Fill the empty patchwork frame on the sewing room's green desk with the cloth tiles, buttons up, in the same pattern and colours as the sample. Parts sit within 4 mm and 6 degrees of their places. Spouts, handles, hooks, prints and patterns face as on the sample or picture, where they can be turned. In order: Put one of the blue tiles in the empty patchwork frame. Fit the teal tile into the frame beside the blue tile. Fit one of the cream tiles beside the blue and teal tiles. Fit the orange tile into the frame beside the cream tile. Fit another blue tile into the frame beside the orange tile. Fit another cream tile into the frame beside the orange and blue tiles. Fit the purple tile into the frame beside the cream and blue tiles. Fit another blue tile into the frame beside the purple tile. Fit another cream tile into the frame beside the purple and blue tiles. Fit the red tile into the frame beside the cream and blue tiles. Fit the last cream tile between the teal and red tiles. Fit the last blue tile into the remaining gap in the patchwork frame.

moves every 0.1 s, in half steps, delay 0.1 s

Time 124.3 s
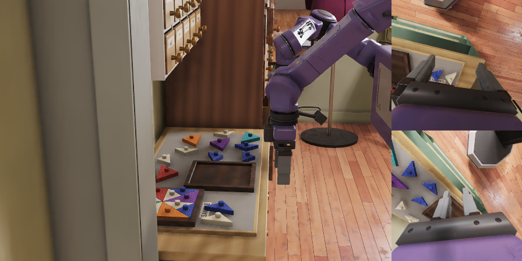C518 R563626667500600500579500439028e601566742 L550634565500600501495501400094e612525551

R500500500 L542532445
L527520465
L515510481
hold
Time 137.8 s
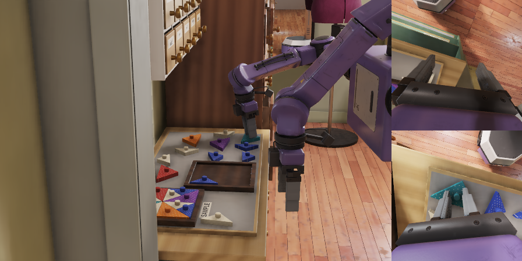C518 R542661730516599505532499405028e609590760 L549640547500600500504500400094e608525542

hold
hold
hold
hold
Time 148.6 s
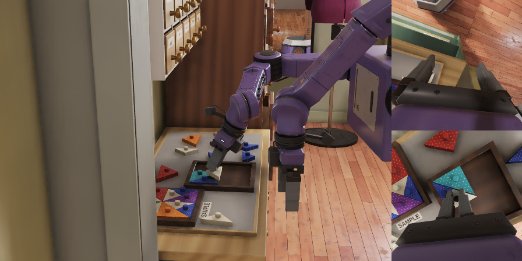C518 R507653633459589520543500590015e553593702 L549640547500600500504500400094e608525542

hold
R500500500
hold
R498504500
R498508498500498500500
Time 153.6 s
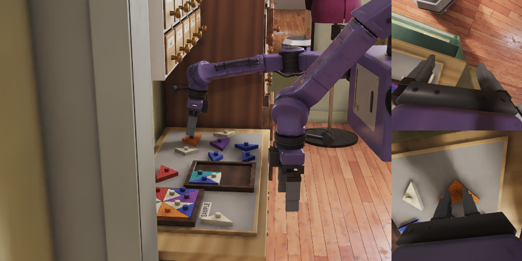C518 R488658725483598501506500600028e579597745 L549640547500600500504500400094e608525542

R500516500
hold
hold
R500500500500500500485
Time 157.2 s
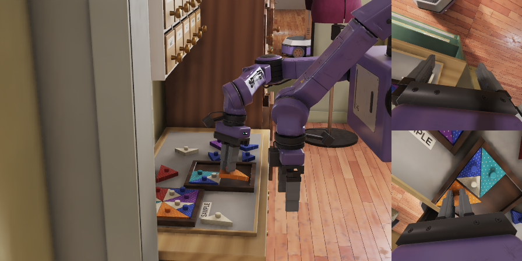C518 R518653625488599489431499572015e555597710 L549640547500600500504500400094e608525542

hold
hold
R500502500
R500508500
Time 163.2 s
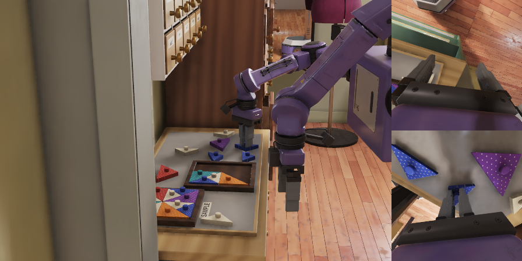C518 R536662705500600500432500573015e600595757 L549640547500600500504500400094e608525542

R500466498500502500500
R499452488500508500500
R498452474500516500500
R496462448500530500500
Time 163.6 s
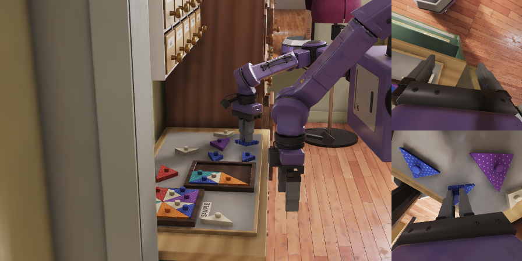C518 R536656704500600500434500575015e601594757 L549640547500600500504500400094e608525542

R492476420500546500500e444504476
R490488388500566500500e415508458
R486496367500580500500
R487498353500588500500
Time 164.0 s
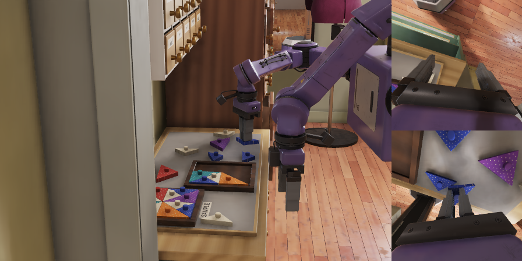C518 R535652688500600500459500591015e591594753 L549640547500600500504500400094e608525542

R487500349500590502500
R487500349498592502500e397486403
R487500349498592502500e404486395
R487500351498590502500e415482386
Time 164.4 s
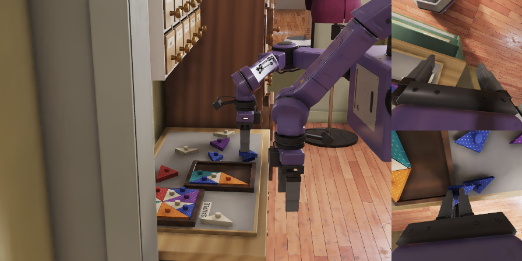C518 R532652662500600501514499599015e572592739 L549640547500600500504500400094e608525542

R487500357498588502500e427476381
R489498374498576502500e444478390
R493500400498562500500
R495502432498542500500
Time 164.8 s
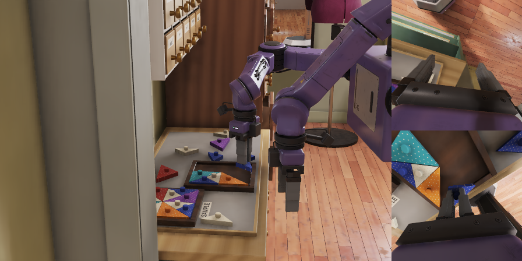C518 R530652637500600501560499580015e558588718 L549640546500600500504500400094e608525542

R495510460498526500500
R497516480498514500500
R497522492
R500518500
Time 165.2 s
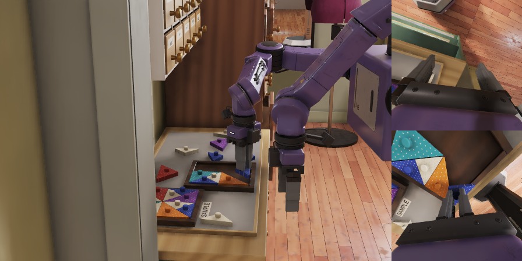C518 R530653630500600500572499569015e555587709 L549640547500600500504500400094e608525542

hold
hold
hold
hold
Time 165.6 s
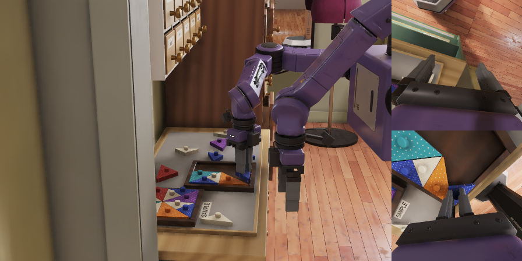C518 R530655630500600500573500569015e554588709 L549640547500600500504500400094e608525542

R500502498
R500506498500498502500
R500510498
R500512498
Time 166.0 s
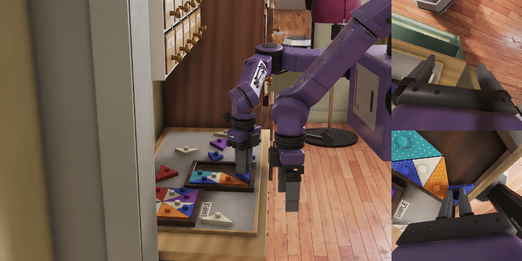C518 R529656630500600500572500569015e554588709 L549640547500600500504500400094e608525542

R500514498
R500514500
R500514500
R500514498e500512500
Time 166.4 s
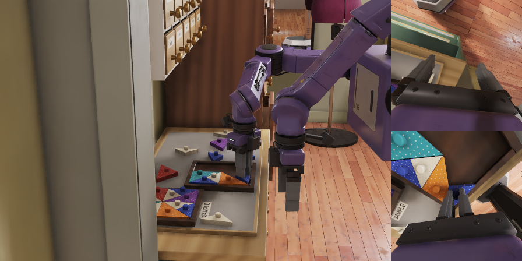C518 R529658629500600500572500569015e554589708 L549640547500600500504500400094e608525542

R502512498e498514498
hold
hold
hold
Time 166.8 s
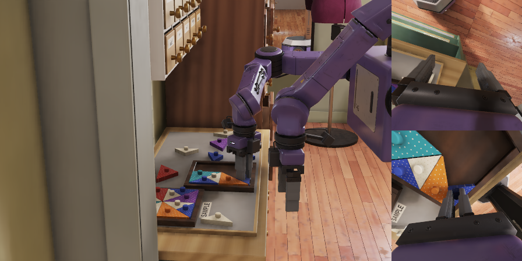C518 R530660629500600500572500569015e554591708 L549640547500600500504500400094e608525542

R500500500500500500507
R500498500
R500496500
R500490500
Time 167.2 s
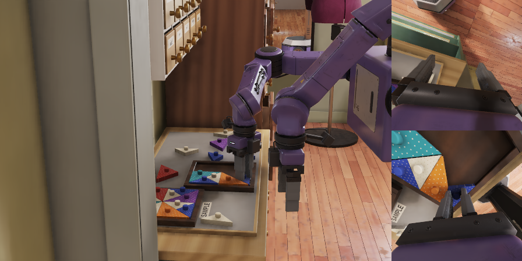C518 R530660629500600500572500569022e554591708 L549640547500600500504500400094e608525542

R500482500
R498474500
R493474509
R486478523500502500506
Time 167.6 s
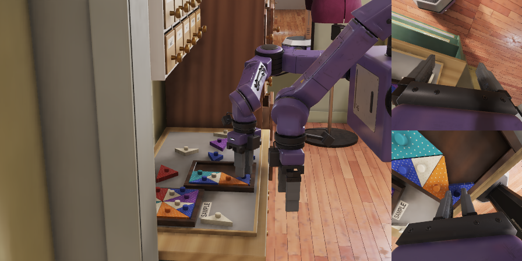C518 R529657629500600500572500569022e554589708 L549640547500600500504500400094e608525542

R469486546500504498500
R453494572500506498500e515504545
R433498599500506500500e523514560
R423500618500508500500e527516564
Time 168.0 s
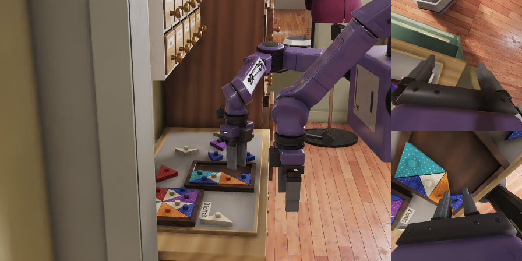C518 R523654638500600500574500568028e556588713 L549640546500600500504500400094e608525542

R413500631500510500500e529512560
R412502633500510500500e528506552
R412500633500510500500e523508542
R412498633500508500500e518508531
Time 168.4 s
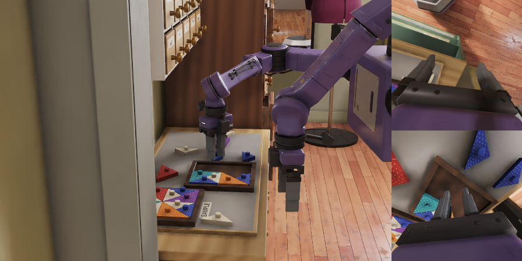C518 R508655661500600499577500563028e561590724 L549640547500600500504500400094e608525542

R413500631502508500500e511508517
R415500627502508502500e505508508
R428500610502508502500e498508498
R442500587500508502500e496508494
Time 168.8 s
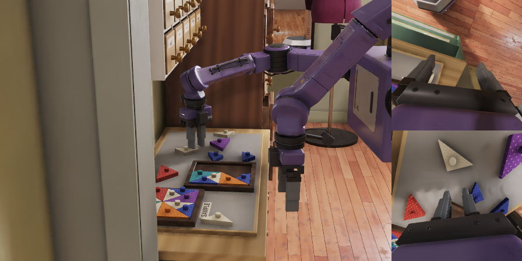C518 R492655684501600500581500559028e563591728 L549640547500600500504500400094e608525542

R460504557
R475510536
R487510517
hold
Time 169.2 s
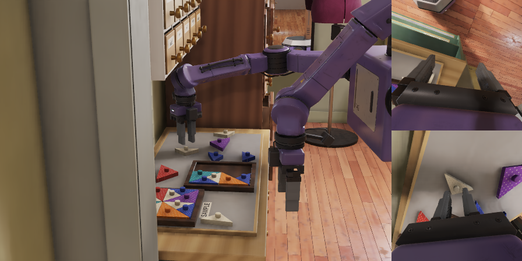C518 R485656694500600499582500557028e563593727 L549640547500600500504500400094e608525542

hold
hold
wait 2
R500514500
R500526500502502500500
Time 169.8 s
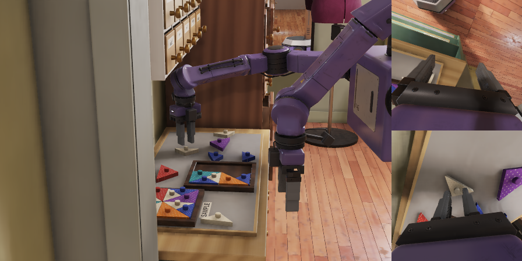C518 R485656695500600500582500557028e563593727 L549640547500600500504500400094e608525542

R500534500
R498526498
R500516500
hold
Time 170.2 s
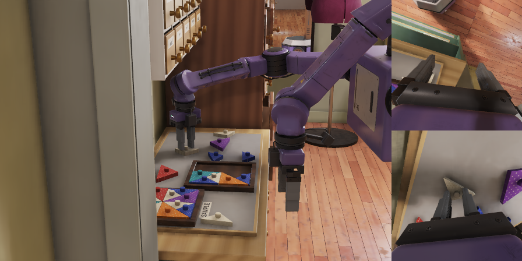C518 R485661695500600501583500556028e562595726 L549640547500600500504500400094e608525542

hold
R500500500500500500485
hold
hold
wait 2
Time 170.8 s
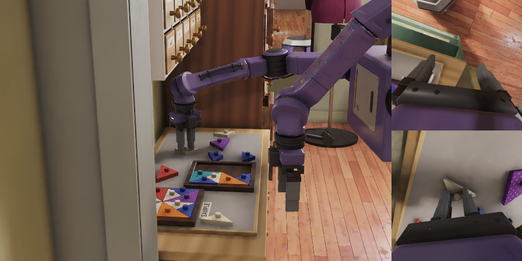C518 R485662695500600501583500556028e562595726 L549640547500600500504500400094e608525542

hold
hold
hold
R500482500
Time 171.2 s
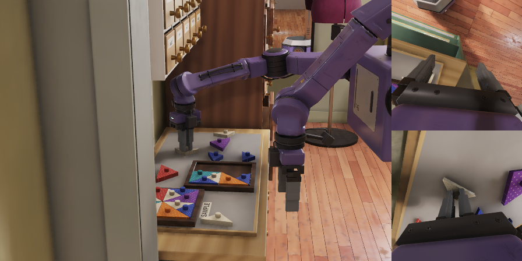C518 R485662695500600501583500556015e562595726 L549640547500600500504500400094e608525542

R502464500
R505450492
R514452479e505484508
R529462458e505488510
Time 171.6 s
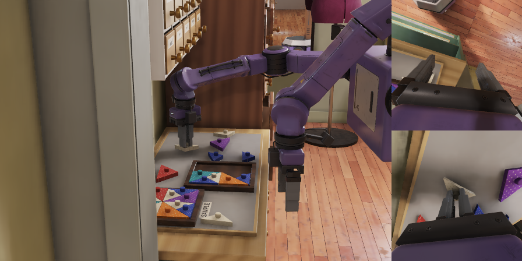C518 R485657695500600501583500556015e562593727 L549640547500600500504500400094e608525542

R542476439e505492510
R556488414
R568496395
R576498384
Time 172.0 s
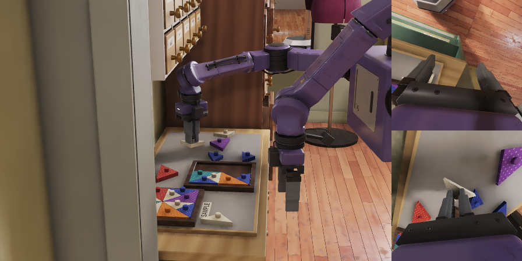C518 R492652685500600501583500556015e563591728 L549640547500600500504500400094e608525542

R579500382498502498500e491490485
R579500382e486496477
R579500382
R578500384500502500500
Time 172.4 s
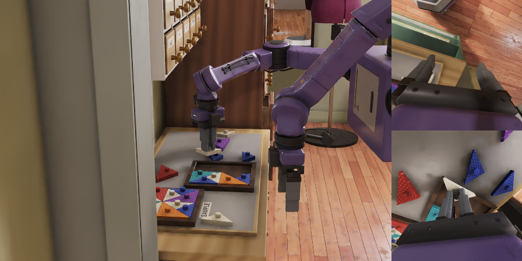C518 R506651664500600500583500556015e562588726 L549640547500600500504500400094e608525542

R574500388e476488452
R565500403e478494453
R552500422
R536504447
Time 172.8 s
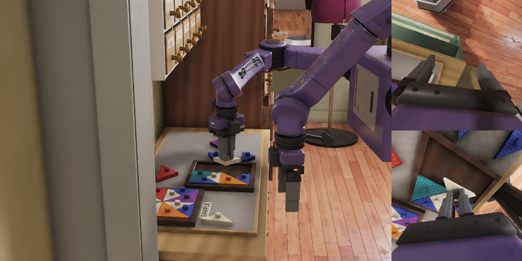C518 R519651644500600501584500555015e558586718 L549640546500600500504500400094e608525542

R522510468
R511518485
R504522494
hold
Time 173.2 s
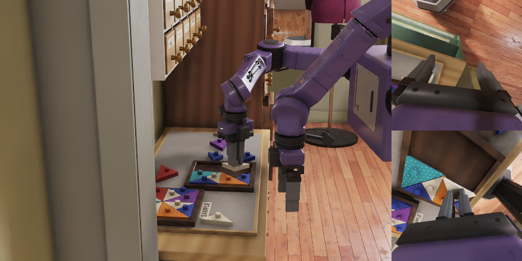C518 R524653636500600501584500555015e556586713 L549640547500600500504500400094e608525542

R500508500
hold
hold
hold
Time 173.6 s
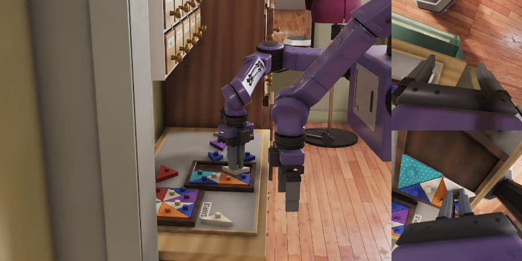C518 R524655636500600500584500555015e556587713 L549640547500600500504500400094e608525542

hold
R500504500
R500508500
R500510500
R500510502
R500512502
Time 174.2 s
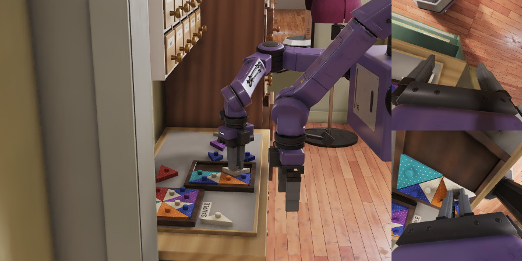C518 R524656636500600500584500555015e556588713 L549640547500600500504500400094e608525542

R500512500
R500512500
R500510498
R500510498
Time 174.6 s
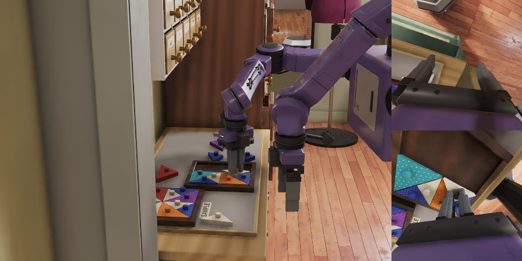C518 R524658636500600500584500555015e556589713 L549640547500600500504500400094e608525542

R500510498
hold
hold
hold
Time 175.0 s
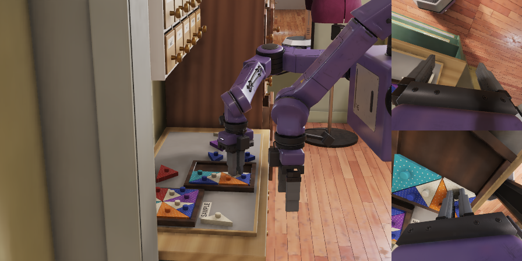C518 R524660636500600500584500555015e555589712 L549640547500600500504500400094e608525542

R502500500500500500507
R500498500
R500496500
R500492500e500502500
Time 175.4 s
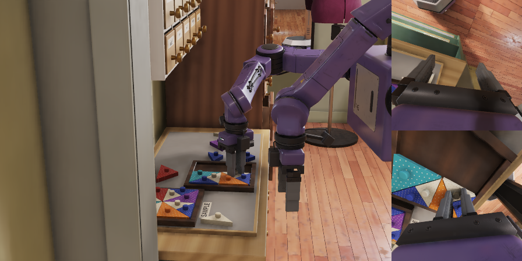C518 R524660636500600500584500555022e556589712 L549640547500600500504500400094e608525542

R500482500e500498500
R500474502
R499472512
R498478526500502500506
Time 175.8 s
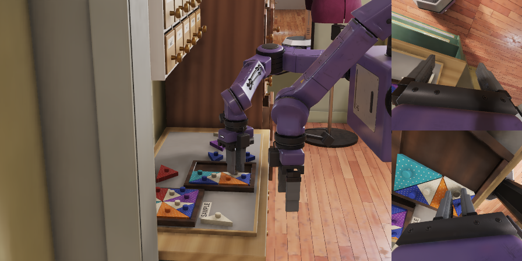C518 R524657636500600500584500555022e556589713 L549640547500600500504500400094e608525542

R492486555500504500500
R488494583500508500500e529500564
R485498617500510500500e545506587
R482500642500512500500e560508600
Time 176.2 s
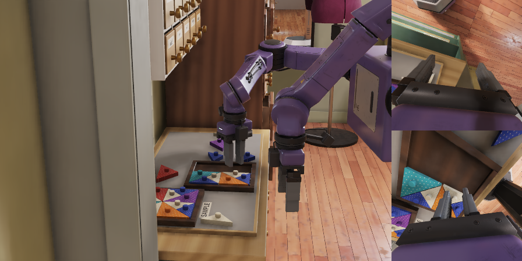C518 R523654644500600500585500553028e559587720 L549640546500600500504500400094e608525542

R482500656500512500500e567506597
R480500660500512498500e575506593
R480500658500512498500e572508577
R480500658502512500500e573506569
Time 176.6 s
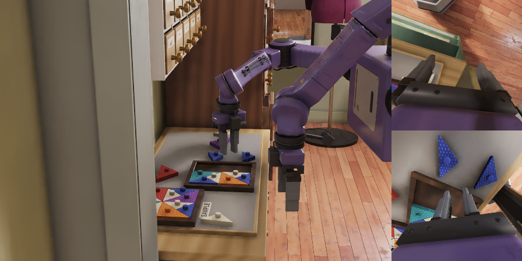C518 R519654671500600500588500547028e570588737 L549640547500600500504500400094e608525542

R480500656502512500500e571506559
R481500650502512500500e562508548
R484500630500510500500
R488502605500508500500
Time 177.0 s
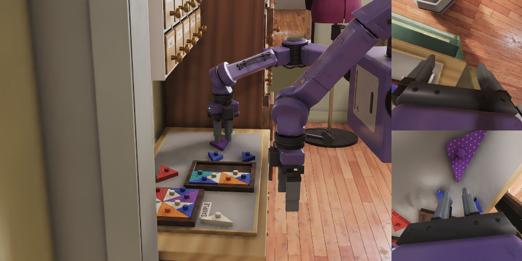C518 R516654698500600500592500540028e583590748 L549640547500600500504500400094e608525542

R491506573502506500500
R495510544502504500500
R497508520
hold
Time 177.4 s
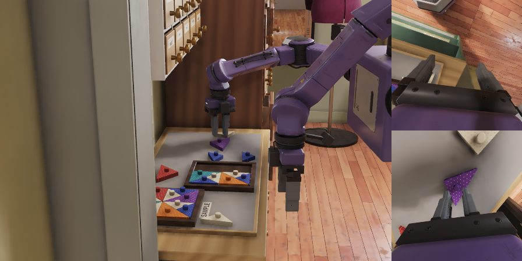C518 R514655714500600500593500536028e588590752 L549640547500600500504500400094e608525542

hold
hold
R498514498
R496528498
R498534500
